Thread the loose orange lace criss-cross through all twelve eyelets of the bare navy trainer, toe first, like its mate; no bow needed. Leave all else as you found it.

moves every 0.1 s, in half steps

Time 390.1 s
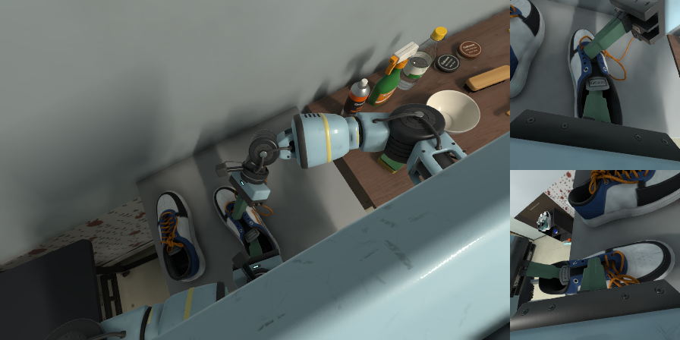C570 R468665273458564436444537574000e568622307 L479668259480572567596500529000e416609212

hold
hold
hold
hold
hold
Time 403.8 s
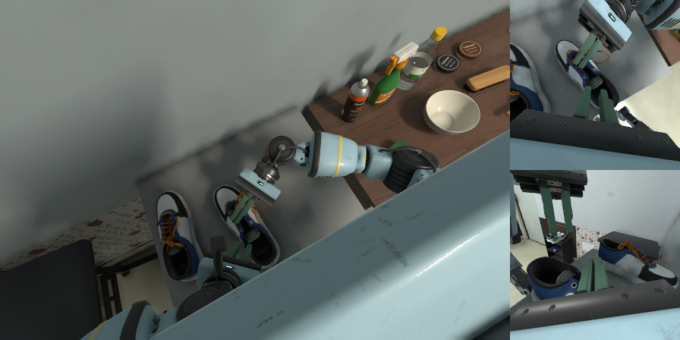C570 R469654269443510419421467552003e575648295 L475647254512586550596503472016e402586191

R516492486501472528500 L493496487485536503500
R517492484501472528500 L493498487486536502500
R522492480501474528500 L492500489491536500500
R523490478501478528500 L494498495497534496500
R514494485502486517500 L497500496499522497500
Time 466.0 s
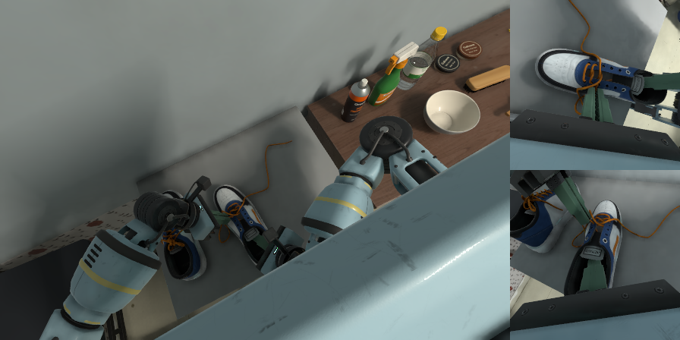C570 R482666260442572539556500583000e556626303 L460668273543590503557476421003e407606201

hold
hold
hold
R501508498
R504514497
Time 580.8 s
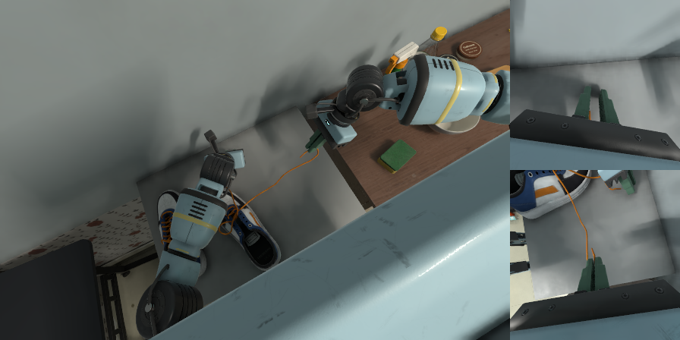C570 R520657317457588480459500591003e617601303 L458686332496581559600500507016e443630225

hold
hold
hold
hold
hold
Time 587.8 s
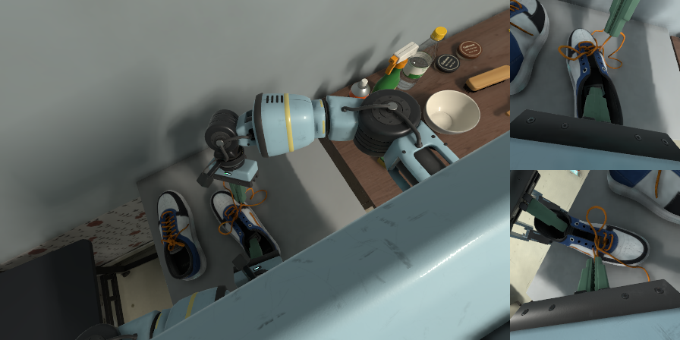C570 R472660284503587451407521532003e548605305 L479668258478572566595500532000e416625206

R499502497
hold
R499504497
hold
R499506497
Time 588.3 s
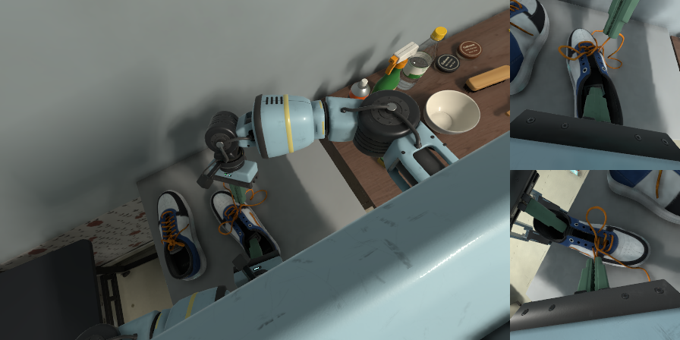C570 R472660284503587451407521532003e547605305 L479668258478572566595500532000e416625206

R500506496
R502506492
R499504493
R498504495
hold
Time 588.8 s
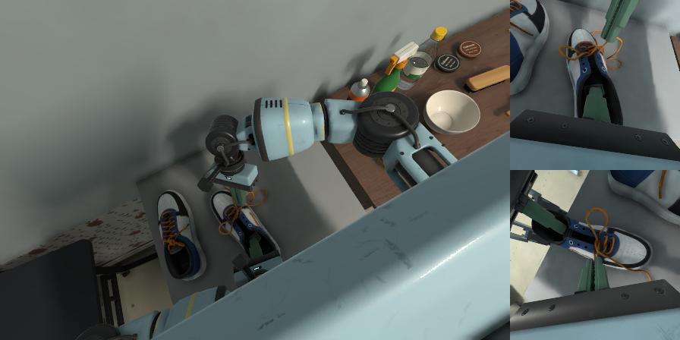C570 R472662282503587451407521532003e547606305 L479668258478572566595500532000e416625206

hold
hold
hold
hold
hold
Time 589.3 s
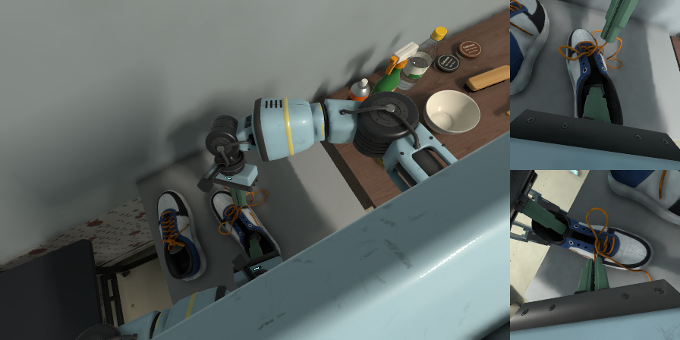C570 R472662282503587451407521532003e547606305 L479668258478572566595500532000e416625206

R501504498492502503500
R502508496486504506500
R502510496483506507500
R501510494481506506500
R501508494478506507500
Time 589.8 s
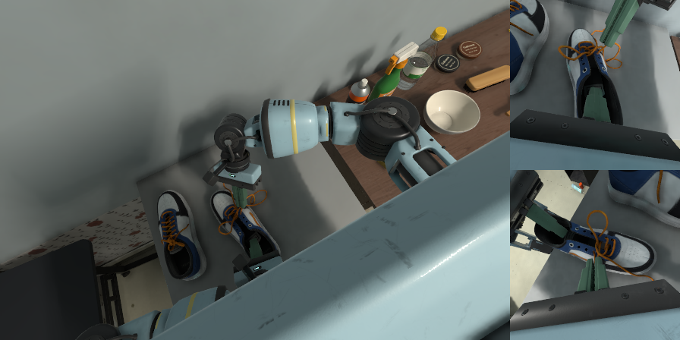C570 R472664281496579439408521533003e550611305 L479668258478572566595500532000e416625206

R499508493478508507500
R499506493481508506500
R499506493483508507500
hold
R498502499496502503500
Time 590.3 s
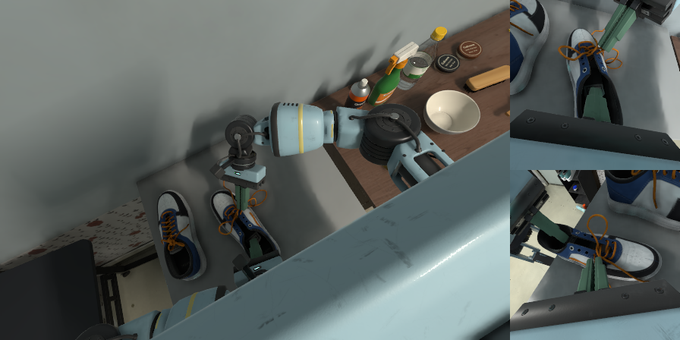C570 R472665279489570430409520535003e554617305 L479668258478572566595500532000e416625206

R498500499
hold
hold
hold
hold
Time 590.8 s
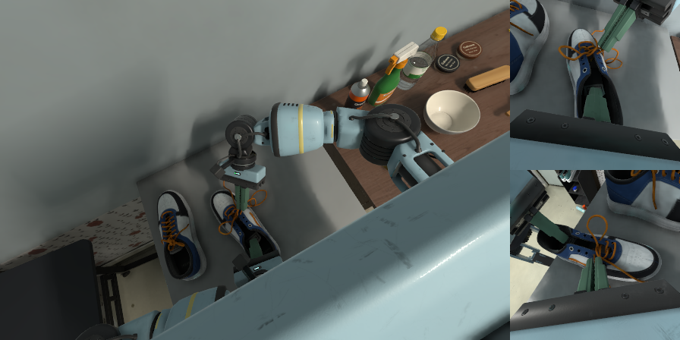C570 R472665279488570429409520535003e554617305 L479668258478572566595500532000e416625206

hold
hold
hold
hold
R498500499497496501500
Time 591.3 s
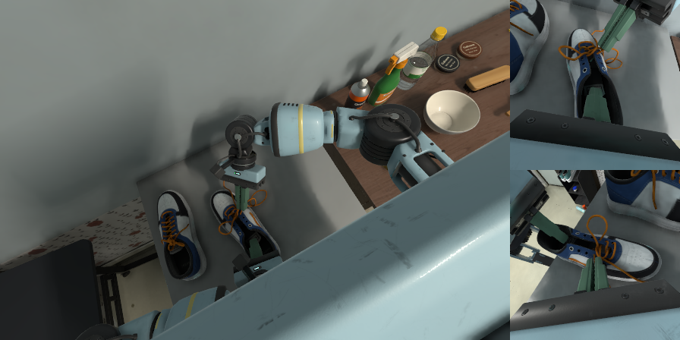C570 R472665279488570429409520535003e554617305 L479668258478572566595500532000e416625206

R496500498495490502500
R497502496494488504500
R497502496494490504500 L501498498
L507488490e503480515
L515480483500498500500e510464528
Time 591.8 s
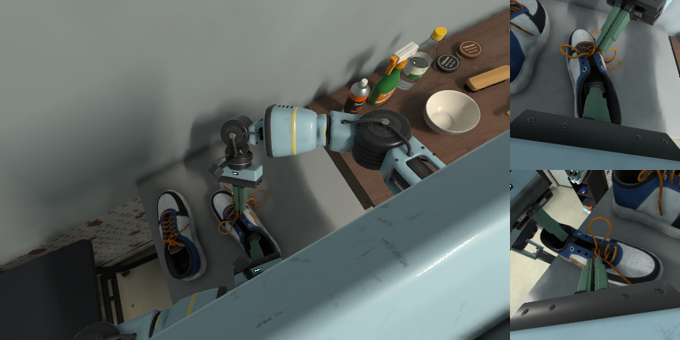C570 R471665279492566425406520527003e550619304 L480667257478572566595500532000e416623207

R502498501500498500500 L517486480e513470527
L515500483e512482520
R498502499500500500500 L511518488e510488516
L505526496e508484515
L496526503e502482510
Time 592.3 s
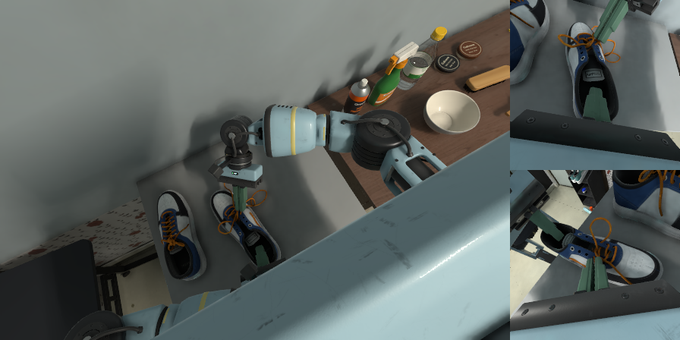C570 R471665279493566425406520526003e550619303 L483668254477572566594500533000e419617213

L491520509e498482504
L486516513e493488496
L483508516e488492492
L486492515e488488492
L493478510e491482495
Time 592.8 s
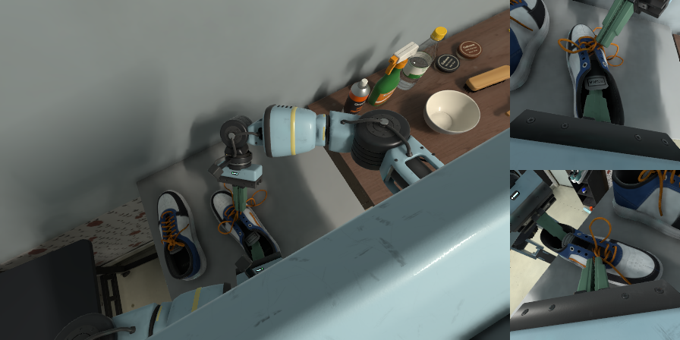C570 R471665279493566425406520526003e550619304 L479669257477572565594500533000e418613212

L497480505
hold
hold
hold
hold
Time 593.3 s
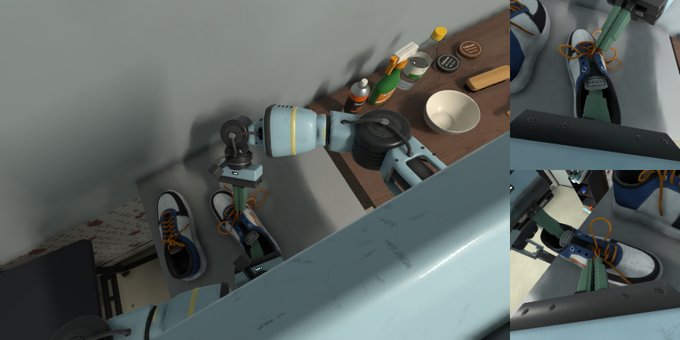C570 R471665279493566425406520526003e550619303 L479667258477572566594500533000e417612212

R502500501500500500510
hold
R500500500
R499492502
R498478508
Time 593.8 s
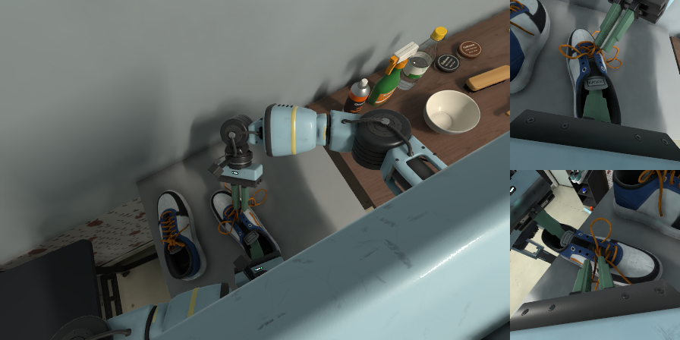C570 R471664279493566425406520526013e550619304 L479667258477572566594500533000e417612212

R497472505499510497500
R497480496496524494500
R498486486497534492500
R500488478496538491500e547490518
R500490473496538491500
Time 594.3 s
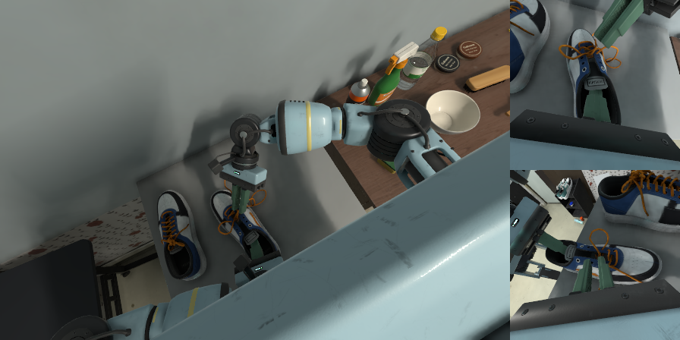C570 R471659276478565427417527549013e558616307 L479667258477572566594500533000e417612212

R499494470496536491500
R497494471496536491500
R497496476497534492500
R497504480498524495500
R497516485499512497500
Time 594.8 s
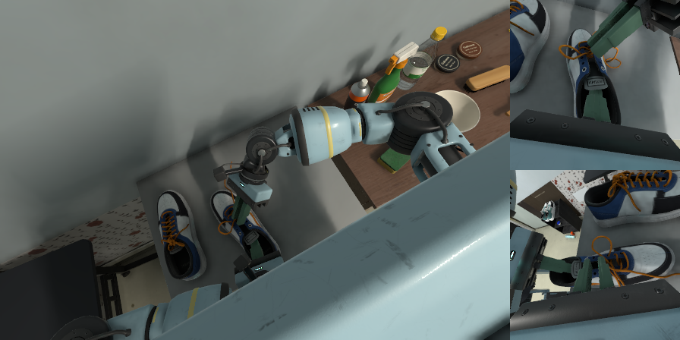C570 R470659269464566434435533569013e567614309 L479667258477572566594500533000e417612212

R497516489
R498508495
hold
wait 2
R499504497
R499508497
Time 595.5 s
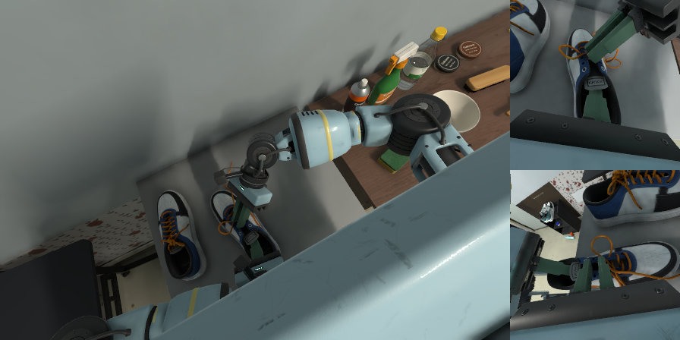C570 R470661268463566434436533569013e567616309 L479667258477572566594500533000e417612212

R499510497
R497510501
R496508503
R495506504
R495504506
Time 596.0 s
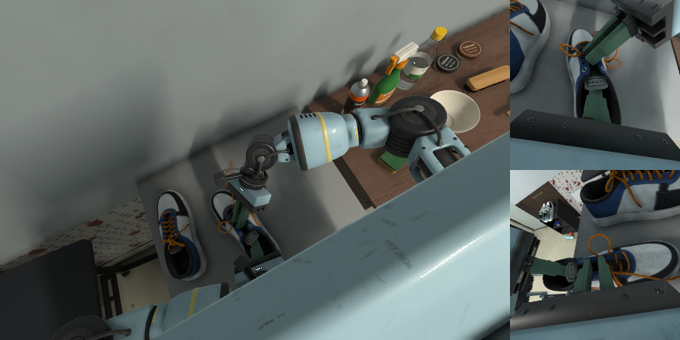C570 R469663269463566434436533569013e566617308 L479667258477572566594500533000e417612212

R494504508
R493504510
R494504508
R496504503
R498506499
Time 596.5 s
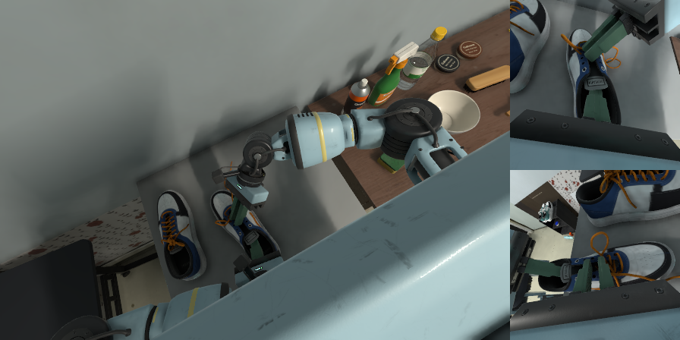C570 R467664270463566434436533569013e564618308 L479667258477572566594500533000e417612212

R501508498
R502510496
R500500500
hold
hold
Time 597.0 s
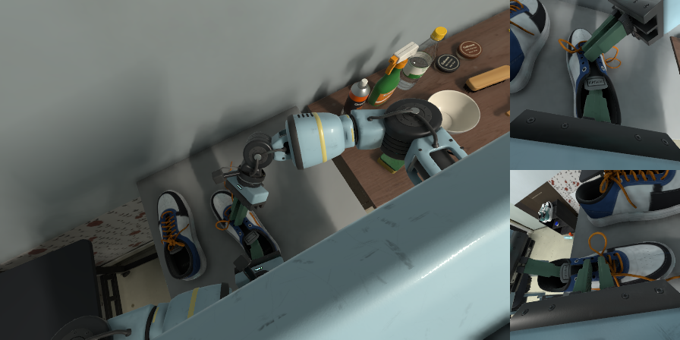C570 R467665270463566434436533569013e564618308 L479667258477572566594500533000e417612212

hold
hold
hold
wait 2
R500502500500500500496 L500498500
hold
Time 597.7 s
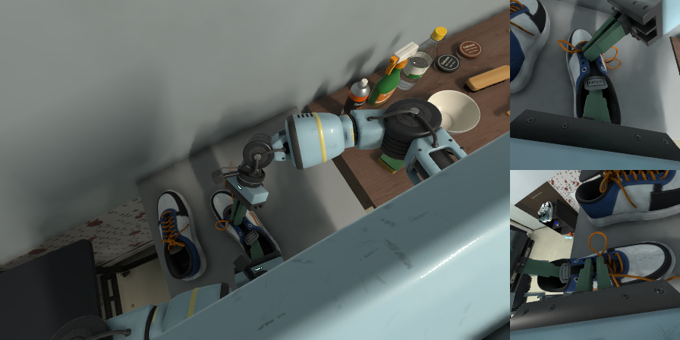C570 R467665270463566434436533569008e564618308 L479667258477572566594500533000e417612212

R501504498
hold
hold
hold
R503504499498500499492
hold
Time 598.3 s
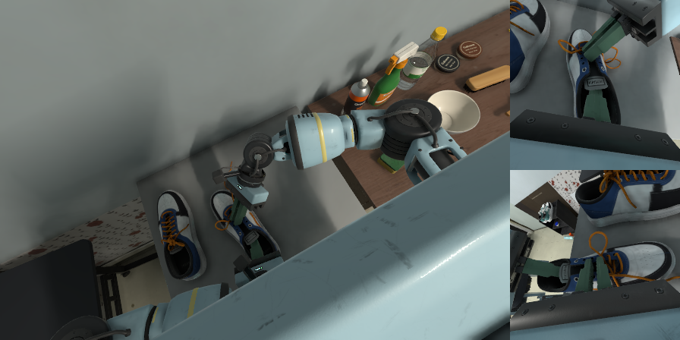C570 R467665270463565434436533569003e564618308 L479667258477572565594500533000e417612212

hold
hold
hold
hold
hold
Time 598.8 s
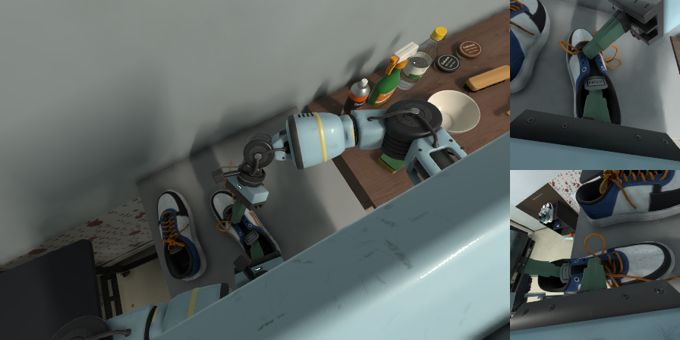C570 R467664270463565434436533569000e565618308 L479667257477572565594500533000e417612212

hold
R501500498
R500496500501498498524 L500500500
hold
L500502500
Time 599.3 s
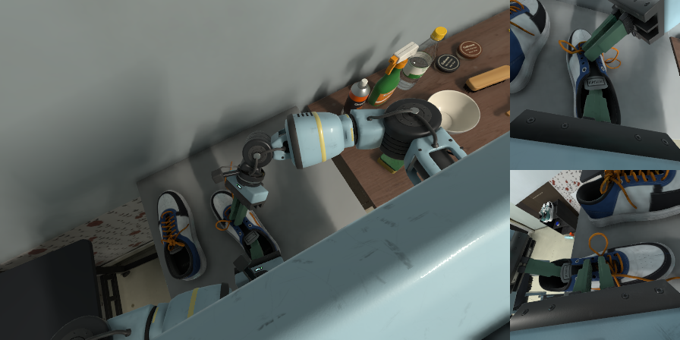C570 R467664270464565434436534569021e564618308 L479667258477572566594500533000e417612212

R499498502
hold
hold
hold
hold
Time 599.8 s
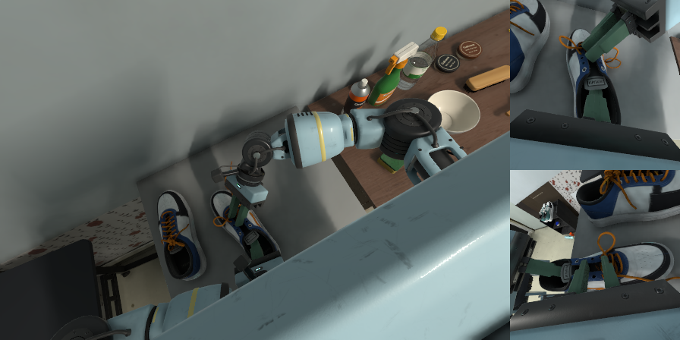C570 R467664271464565434436534569024e564618308 L479667258477572566594500533000e417612212

hold
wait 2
R500502500500500500495
R499502502
R499502506500502500489
R498502508
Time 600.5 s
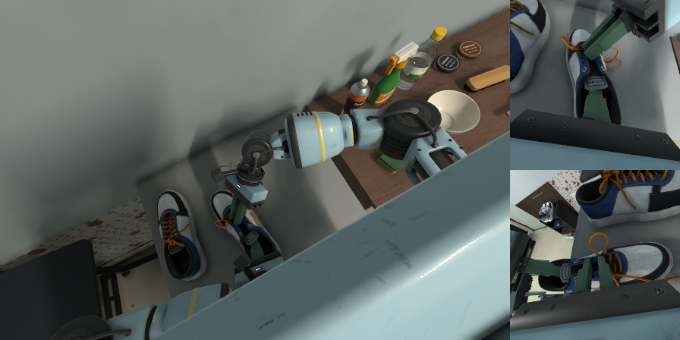C570 R467664271463565434436534569013e564618308 L479667258477572566594500533000e417612212

R499502506500500500500
R501504503
hold
R502504501
hold
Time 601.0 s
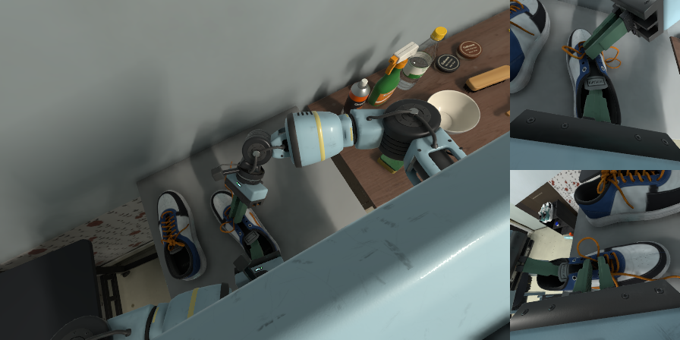C570 R467664272463565434436534569013e564618308 L479667257477572566594500533000e417612212

R500500500
hold
hold
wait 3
R498502504500500500496
R497502505500500500487
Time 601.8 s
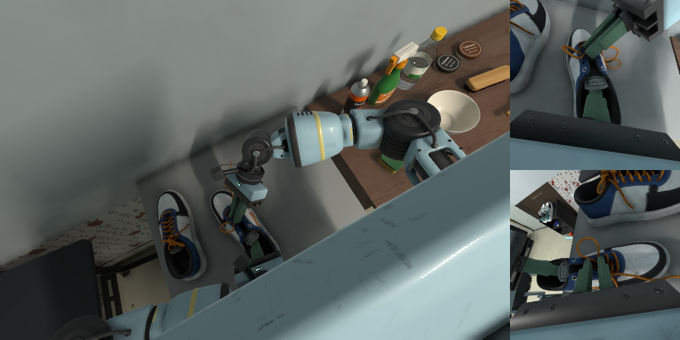C570 R467664272463565434436534569008e564618308 L479667257477572566594500533000e417612212

R497504505
hold
hold
R501502503
hold
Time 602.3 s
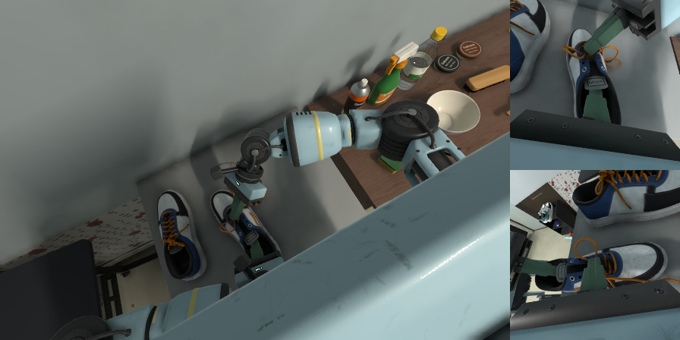C570 R466665273463565434436534569000e563618307 L479667257477572566594500533000e417612212

hold
hold
hold
hold
R500494504503502499500
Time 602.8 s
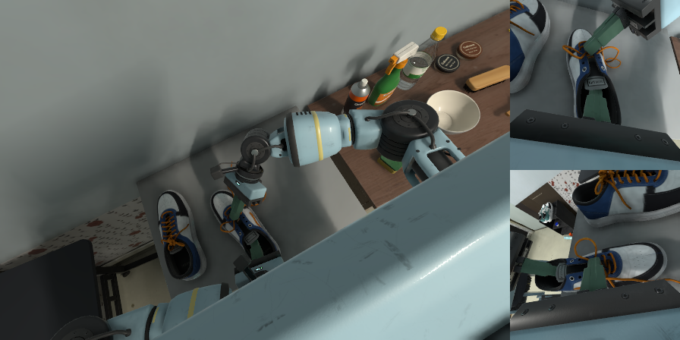C570 R466665273463565434436534569000e563619307 L479667257477572566594500533000e417612212

R499486506503502499524
R500480509
R499480511500502500500
R502480517
R506482519
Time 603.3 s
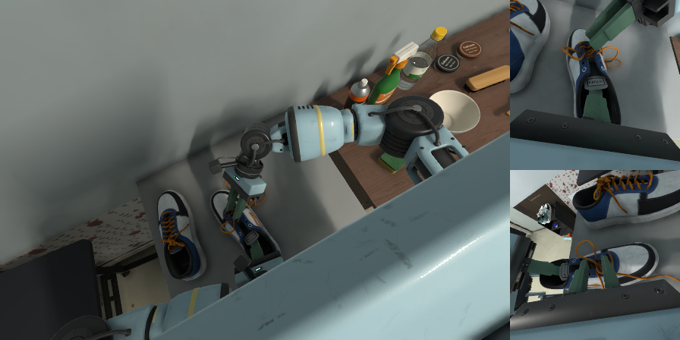C570 R466661275462566435437533570024e564616308 L479667258477572566594500533000e417612212

R504490513
R502496505
hold
hold
hold
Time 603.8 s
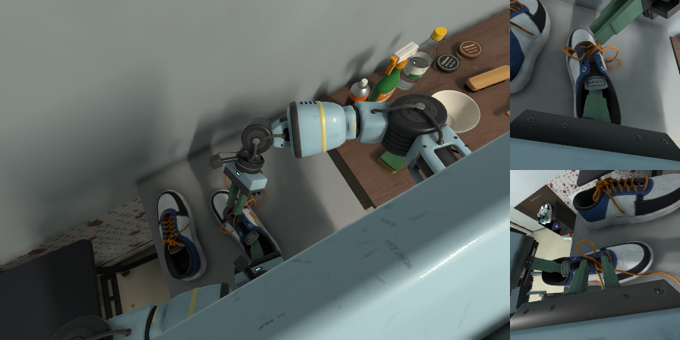C570 R467659277462566435437533570024e565615309 L479667258477572566594500533000e417612212

R506498483500500500489 L501504498
R512496468 L502510496
R512496463 L504512497
R511500465 L504510497
R509506469
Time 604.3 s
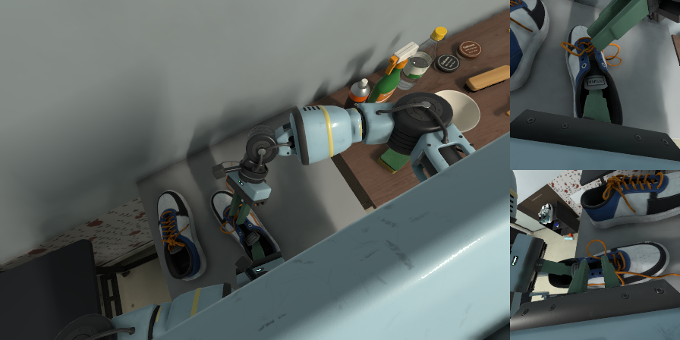C570 R469658270462566435437533571023e567615309 L480669257477572566594500533000e418613212

R508510475 L500502500
R505512482
R504514488
R501512494
hold
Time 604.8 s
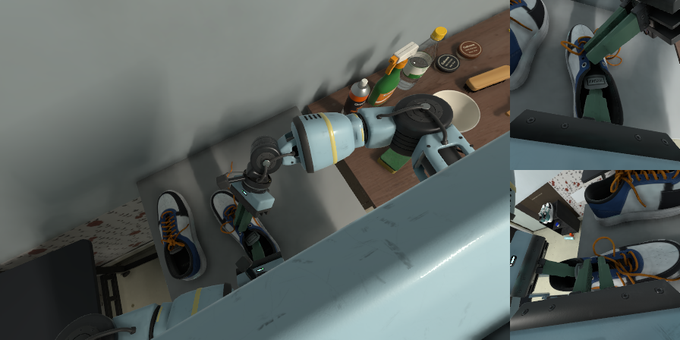C570 R471661266462566435437533570013e568616309 L480670257477572566594500533000e418614212

hold
hold
R502500501
R503502499
R501506498
R501508498
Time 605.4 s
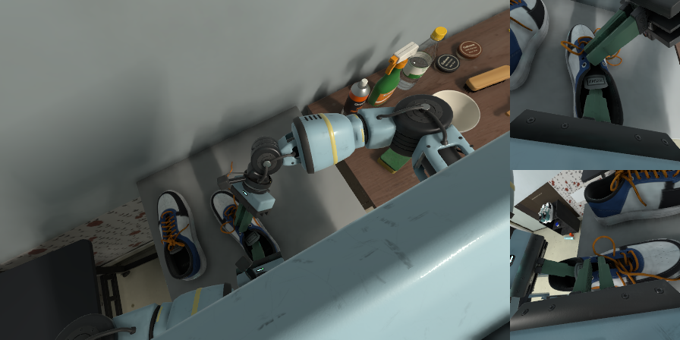C570 R471662266462566435437533570013e568617309 L480670257477572566594500533000e418614212

R501506498
R501506498
hold
R500500500
hold
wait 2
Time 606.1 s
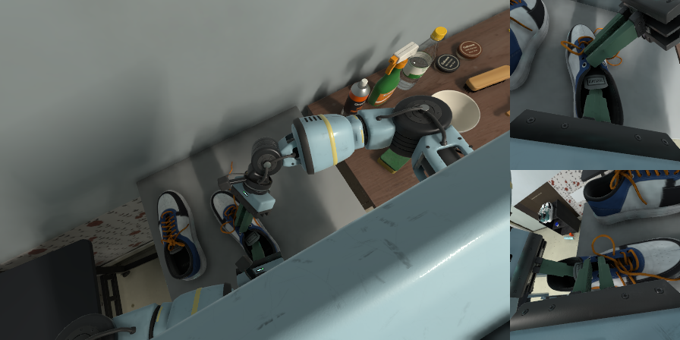C570 R471663266462566435437533570013e568617309 L480670257477572566594500533000e418614212

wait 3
R495498504 L501504498
R494496508
R493498510 L500504500
R494502508 L500502500
R495506506
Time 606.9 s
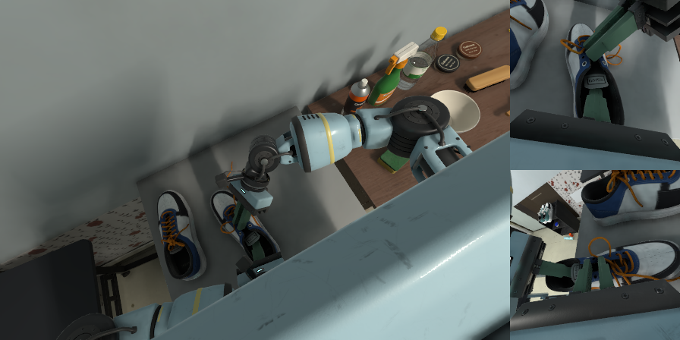C570 R470663267462566435437533570013e567617308 L480670257477572566594500533000e418614212

R496508507
R496508507
R494506508
R494506508
R494506508
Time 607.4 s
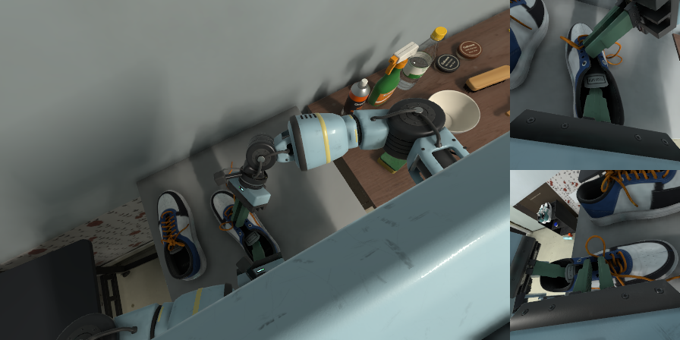C570 R468664270462566435437533570013e566618308 L480670257477572566594500533000e418614212

R494504508
R492504507
hold
hold
hold
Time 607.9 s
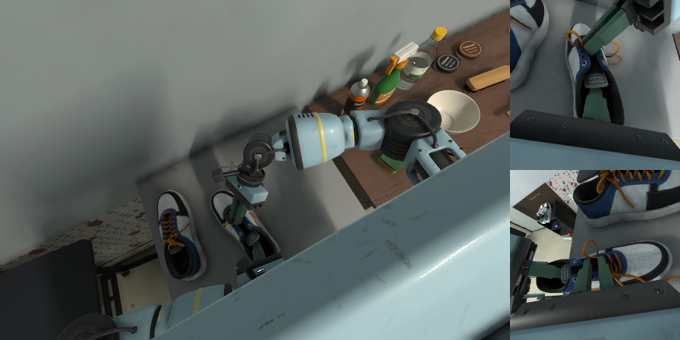C570 R467665271462566435437533570013e565619308 L480670257477572566594500533000e418614212

hold
hold
hold
hold
hold
